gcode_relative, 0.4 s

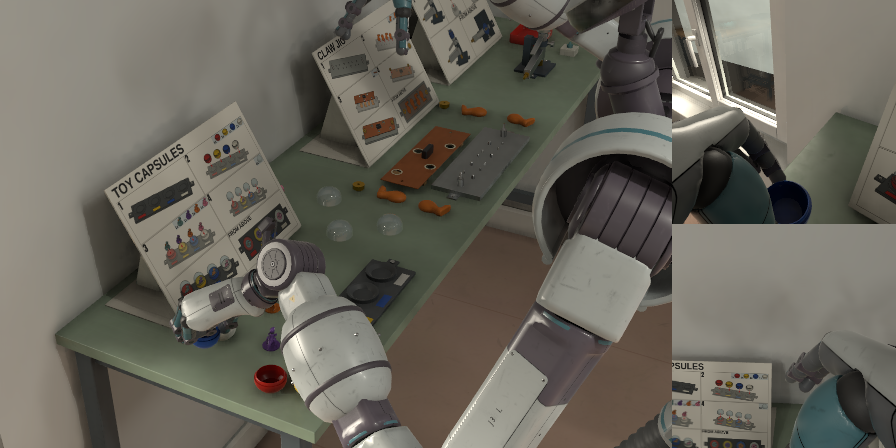R 639 -355 434, 14 51 -85, 97 -26 1, 119, tips 21 -14 152, 30 130 154, 6 130 154. L 722 174 76, 37 -33 -87, -67 -75 0, 30, tips 21 -23 153, 22 -92 155, 8 -54 85. Camera -48 1286 1113, 36 -77 -53, -91 -42 -1

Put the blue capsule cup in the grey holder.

T2 G91 G1 X-53.1 Y-79.6 Z25.1 A-0.2 B0.2 C-16.2 S14.7
T2 M100 (middle) 0.0 -0.1 -3.2
